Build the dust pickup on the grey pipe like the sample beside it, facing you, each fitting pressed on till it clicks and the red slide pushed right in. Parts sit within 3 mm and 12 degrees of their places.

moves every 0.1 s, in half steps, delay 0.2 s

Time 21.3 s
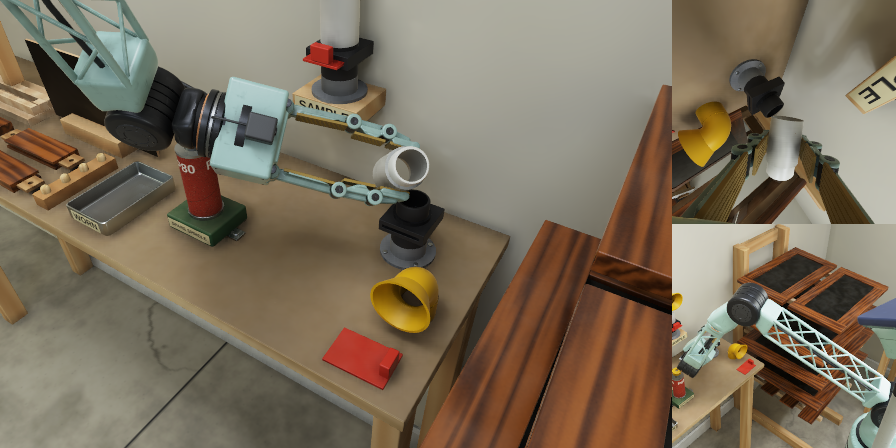C541 R522607397597524496519433571055e424486340

R516500509451476478500
R517502508451478478500
R516504509453478477500
R513508508457480479500
R508512509463484482500
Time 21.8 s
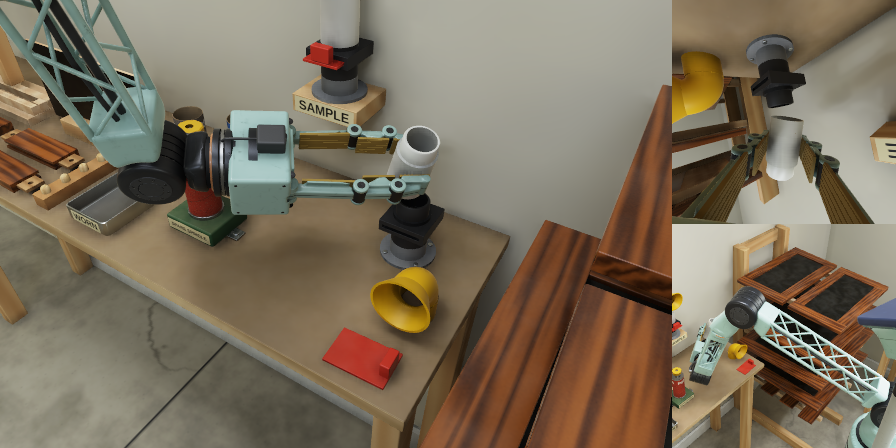C541 R526606400599507511491472595055e428493342

R508516504477490487500
R504520502484494491500
R503514501
hold
hold
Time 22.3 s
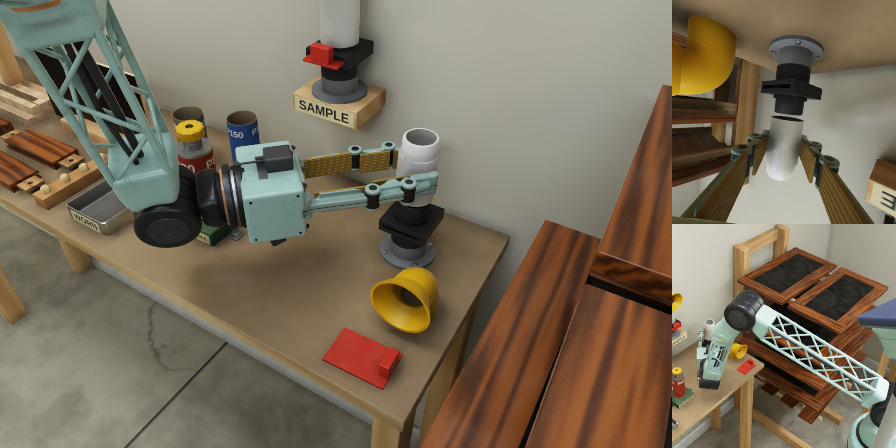C541 R528610401598499521478499598055e433500344

hold
hold
R498502501
R498504501499500498500
R498508501
R500512500
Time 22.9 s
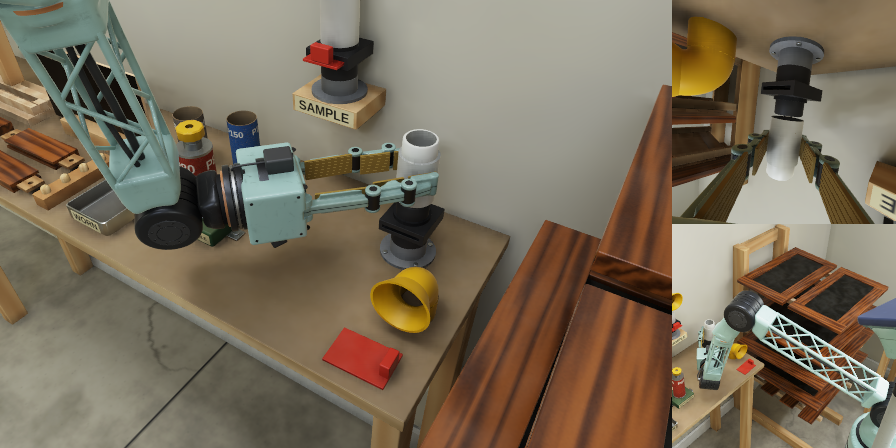C541 R528611401598499521479499598055e433501344

R500512500
R500512500
R500510500
R500510500
R500510500
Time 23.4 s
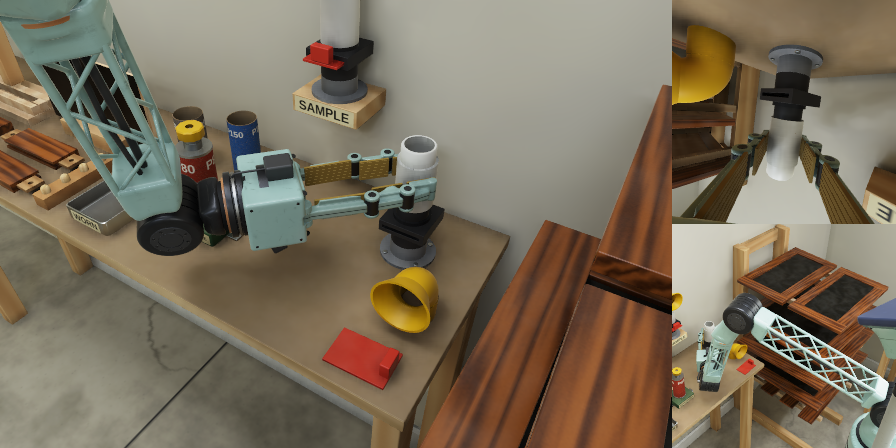C541 R528613401598498521479499598055e434504345

R500512500
R500512500
R500512500
R500512500
R500512500
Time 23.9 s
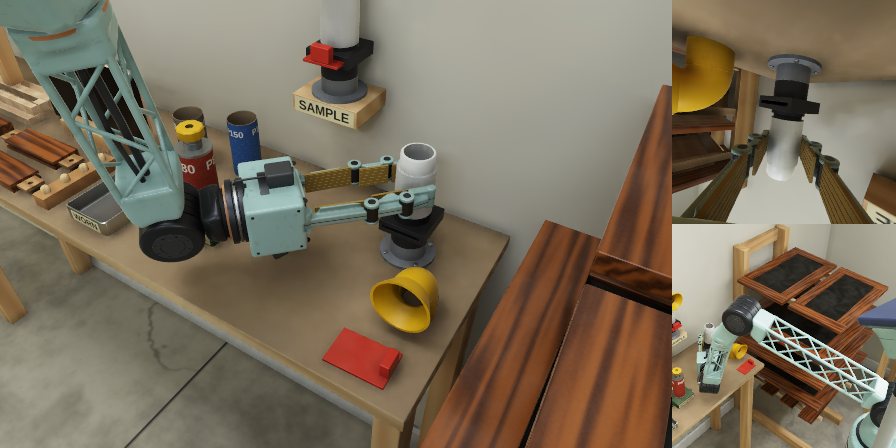C541 R528616401598498521479500598055e434506346

R500512500
R500516500
R500520500
R500526500
R500530500
